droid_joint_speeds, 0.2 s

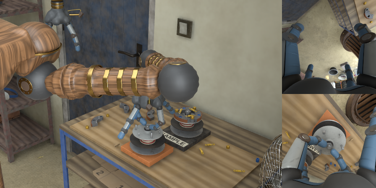R joints 87 100 -98 133 92 -77 -29, 467 -427 131, 1 0 -100, 27 96 0, 23, tips 0 -22 163, 146 0 158, 0 21 163, -146 0 158. L joints 44 101 -79 102 -77 99 -30, 665 186 312, 0 0 -100, 0 -100 0, 195, tips 0 110 179, 110 0 179, 0 -110 179, -110 0 179. Torso joints 295. Camera -689 -1043 900, 79 44 -43, 50 -87 2

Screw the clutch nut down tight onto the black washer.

[0.01, -0.05, 0.01, 0.00, -0.03, -0.04, -1.02, 0.91, 0.000, 0.019, 0.002, 0.000, 0.000, 0.000, 0.000, -0.020, 0.002, 0.000, 0.000, 0.000, 0.00, 0.00, 0.00, 0.00, 0.00, 0.00, 0.00, 0.00, 0.000, 0.000, 0.000, 0.000, 0.000, 0.000, 0.000, 0.000, 0.000, 0.000, 0.000, 0.000, 0.001]
